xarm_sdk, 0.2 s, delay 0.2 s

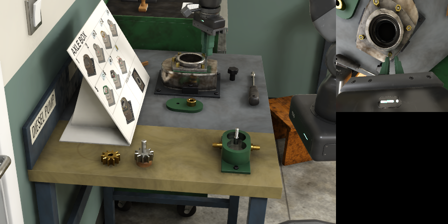R 412 -295 949, 0 0 -100, 49 -87 0, 13. Base. Camera 664 1307 1608, -7 -87 -48, -100 7 2
arm.set_servo_cartesian([412.2, -294.6, 949.2, 179.9, -0.1, 29.5])
arm.set_gripper_position(101)
base.move(0.0, 0.0, 0.0)

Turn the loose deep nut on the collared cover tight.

arm.set_servo_cartesian([418.6, -281.8, 949.6, 180.1, -0.1, 29.5])
base.move(-0.5, -0.3, 0.0)
